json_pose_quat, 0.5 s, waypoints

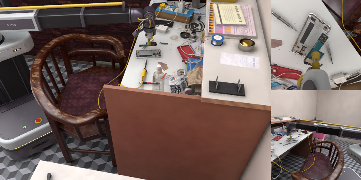R 550 766 48, -1 0 -100, -97 -24 1, 0. Camera 1586 43 950, -61 36 -71, 54 84 -4
{"arm": {"position": [0.550, 0.766, 0.048], "rotation": [0.003, 0.787, -0.617, -0.002], "gripper": 0.000}}

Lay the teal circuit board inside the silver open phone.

{"arm": {"position": [0.572, 0.754, 0.037], "rotation": [-0.002, 0.773, -0.634, 0.000]}}
